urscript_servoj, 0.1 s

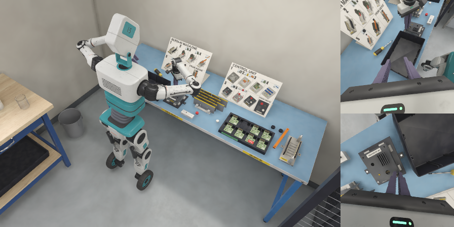R joints 78 38 -81 100 -99 93 -87, 465 -163 73, 0 0 -100, 53 85 0, 8. L joints 67 70 -41 139 -82 79 13, 366 159 251, 33 -47 -82, -82 -57 0, 48. Torso joints 404. Base. Camera -896 -994 1505, 57 36 -74, 57 -82 4
servoj([1.3630, 0.6601, -1.4143, 1.7418, -1.7291, 1.6250, -1.5147]) # right
rq_move(239) # right
servoj([1.1773, 1.2240, -0.7186, 2.4220, -1.4240, 1.3835, 0.2271]) # left
rq_move(160) # left
set_torso([0.404])
set_base([0.000, 0.000, 0.0000])

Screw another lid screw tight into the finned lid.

servoj([1.3571, 0.6615, -1.4161, 1.7420, -1.7344, 1.6177, -1.5158]) # right
rq_move(255) # right
set_base([0.000, 0.000, 0.0001])
